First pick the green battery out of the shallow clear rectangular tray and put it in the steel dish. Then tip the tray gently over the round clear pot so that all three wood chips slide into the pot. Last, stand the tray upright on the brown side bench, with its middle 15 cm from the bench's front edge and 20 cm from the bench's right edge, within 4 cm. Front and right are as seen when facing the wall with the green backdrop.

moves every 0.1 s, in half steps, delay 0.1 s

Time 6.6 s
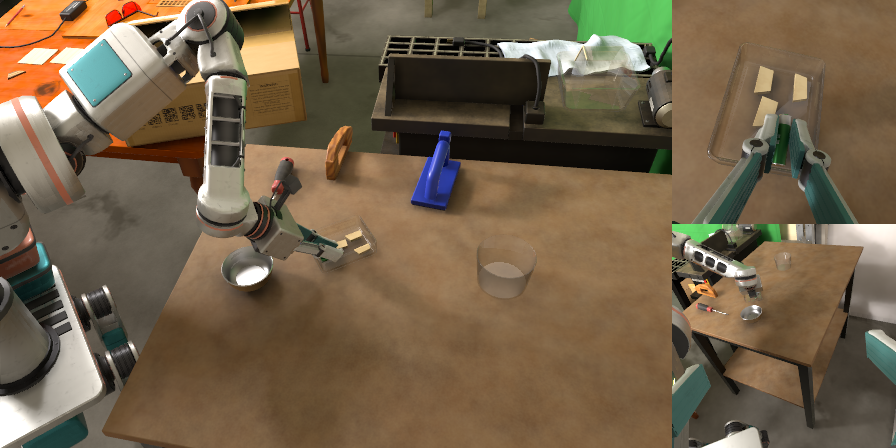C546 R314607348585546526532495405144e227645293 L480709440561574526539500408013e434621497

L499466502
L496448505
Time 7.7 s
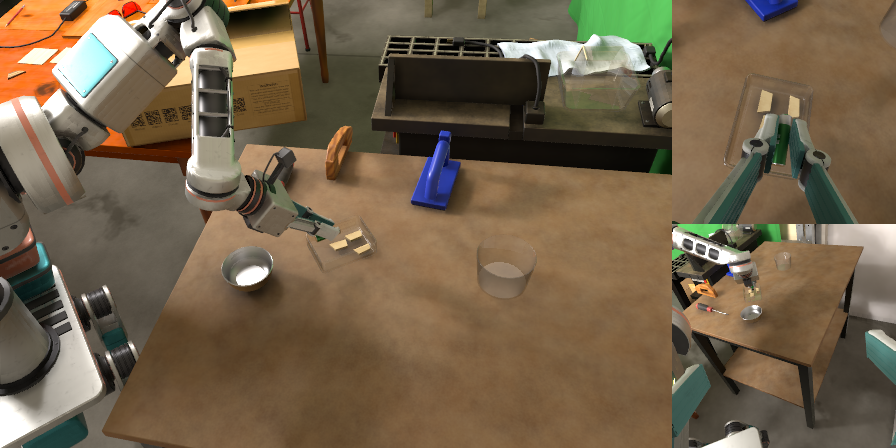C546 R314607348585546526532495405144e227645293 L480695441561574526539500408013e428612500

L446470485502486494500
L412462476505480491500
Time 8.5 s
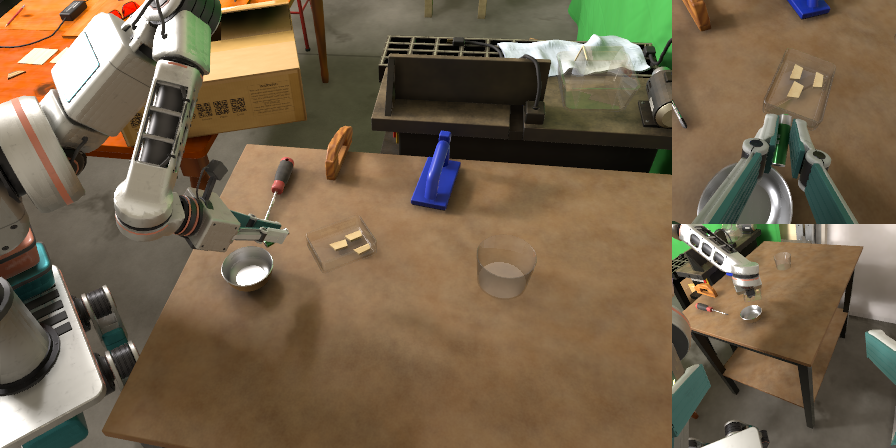C546 R314607348585546526532495405144e227645293 L454689434561567542556500417013e430601477

L424522481504482495500
L449516488
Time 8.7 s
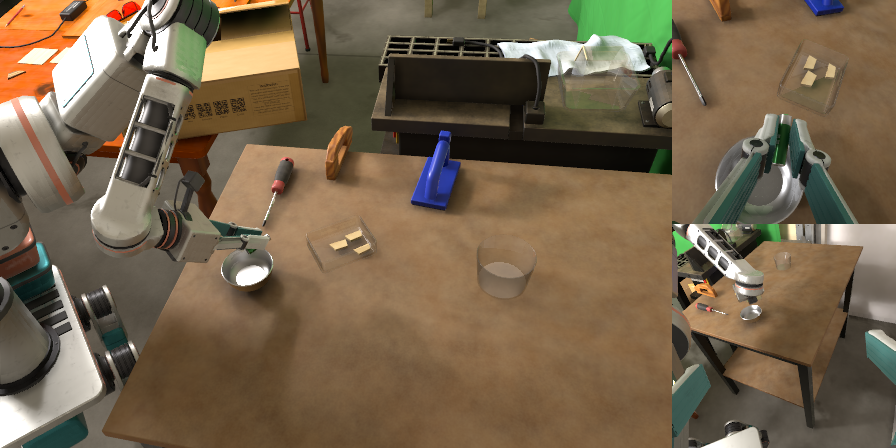C546 R314607348585546526532495405144e227645293 L444691431560565547562500421013e432600463

hold
hold
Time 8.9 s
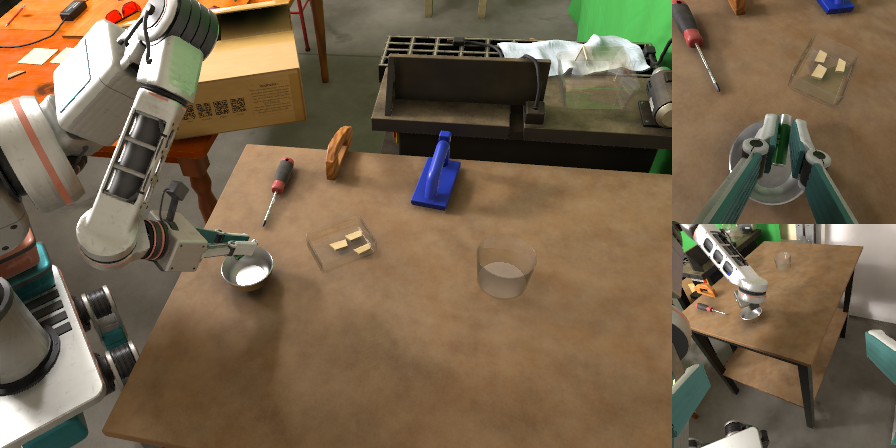C546 R314607348585546526532495405144e227645293 L440692430559564549564500423013e432601459

hold
hold
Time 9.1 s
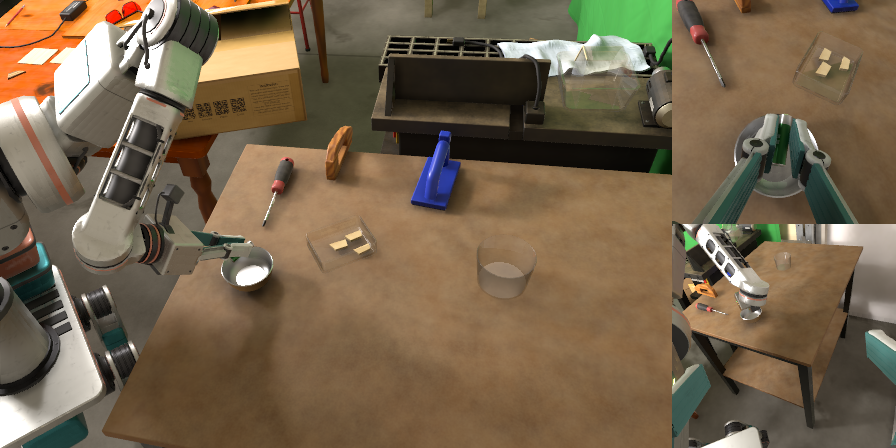C546 R314607348585546526532495405144e227645293 L439692430559564550565500424013e432601459

hold
L504528501
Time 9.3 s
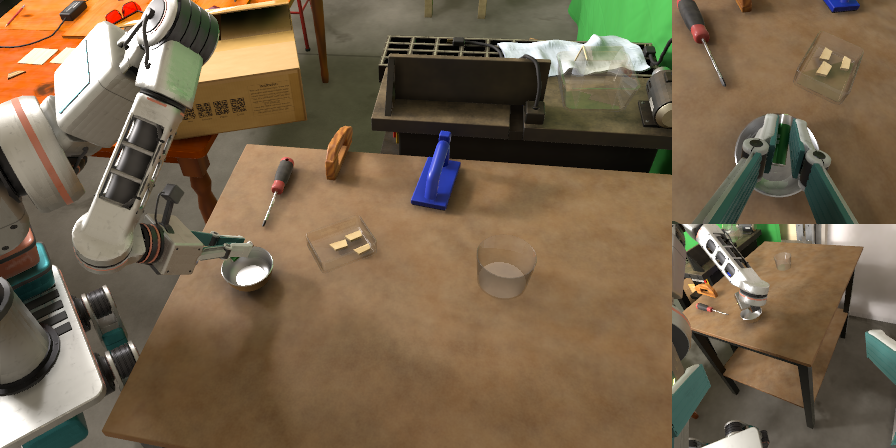C546 R314607348585546526532495405144e227645293 L439692430559564550565500424013e432601459

L510554503
L509572505
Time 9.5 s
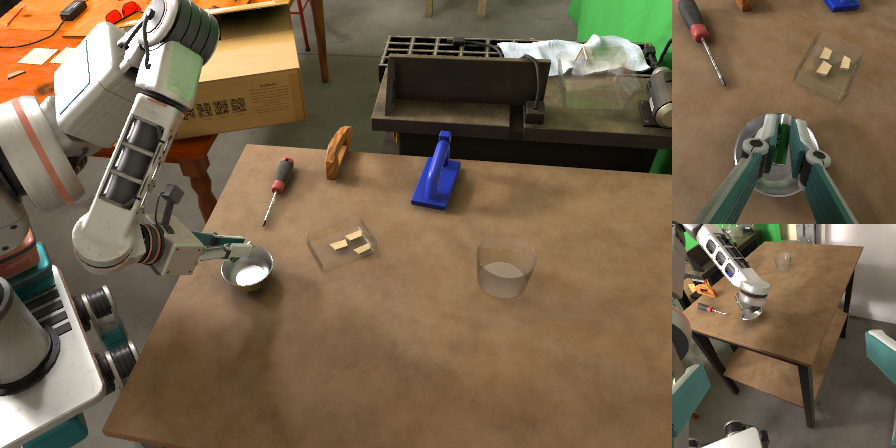C546 R314607348585546526532495405144e227645293 L439693430559564549565500424013e432601458

L508572503
L502560501
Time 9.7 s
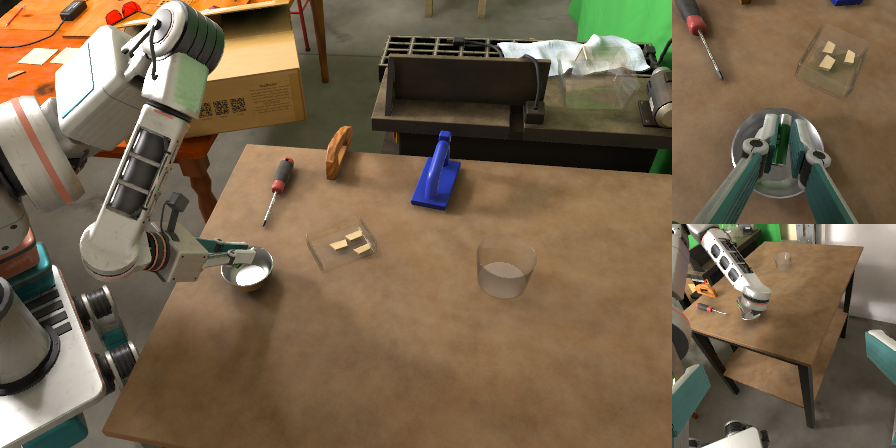C546 R314607348585546526532495405144e227645293 L440699431559564550565500424013e435605456

L500546500
L500530500
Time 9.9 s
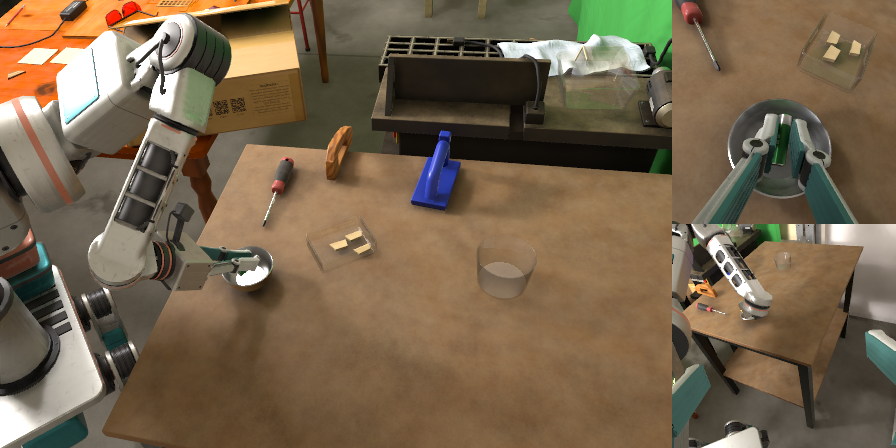C546 R314607348585546526532495405144e227645293 L441705431559564550565500424013e437609452

L500516500497500500510
hold
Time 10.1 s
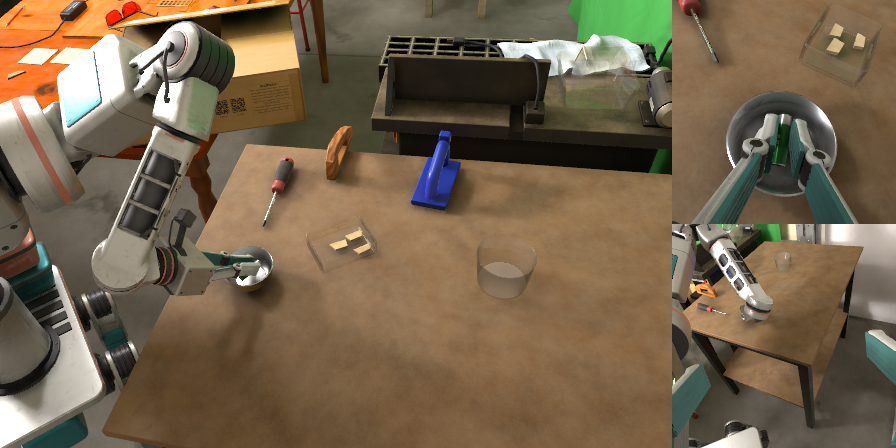C546 R314607348585546526532495405144e227645293 L441707431559564550565500424013e437610452

hold
L500500500500500500500
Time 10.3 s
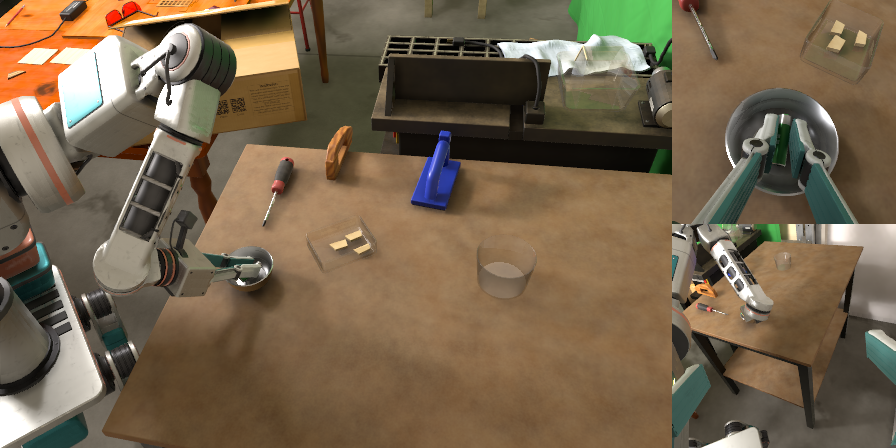C546 R314607348585546526532495405144e227645293 L441708431559564549565499424013e438611452

hold
hold
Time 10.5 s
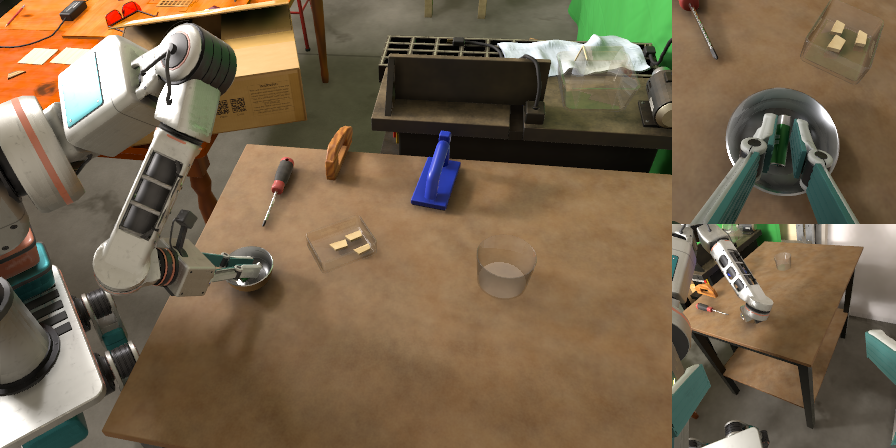C546 R314607348585546526532495405144e227645293 L441708431559564549565499424023e438611452

hold
hold
L500468500
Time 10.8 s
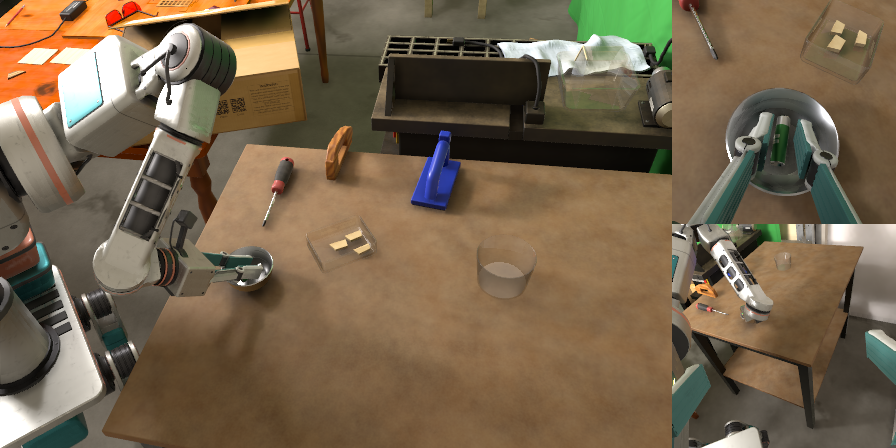C546 R314607348585546526532495405144e227645293 L441708431559564549565499424023e438611452

L501434498
L505396497500508500500
